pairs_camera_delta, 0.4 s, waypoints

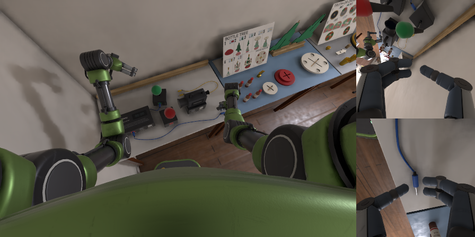R 325 -45 1042, -3 28 96, -30 -92 26, 25, tips 0 -21 129, 12 21 131, -12 21 131. L -237 -257 765, 56 0 83, -68 -56 47, 14, tips 0 17 129, 12 -15 131, -12 -14 131. Base. Camera 984, 0 -37 -93

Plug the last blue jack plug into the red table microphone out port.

R: position x=-2 y=+11 z=+33 rotation rx=-2.0 ry=+0.6 rz=+0.0 grip=+1 thumb thumb_x=+0 thumb_y=+0 thumb_z=+0 index index_x=+0 index_y=+0 index_z=+0 middle middle_x=+0 middle_y=+0 middle_z=+0 | L: position x=+0 y=+0 z=+0 grip=+1 thumb thumb_x=+0 thumb_y=+1 thumb_z=+1 index index_x=+0 index_y=+0 index_z=+0 middle middle_x=+0 middle_y=+0 middle_z=+0 | base forward=+0 left=+0 turn_left=+0.0
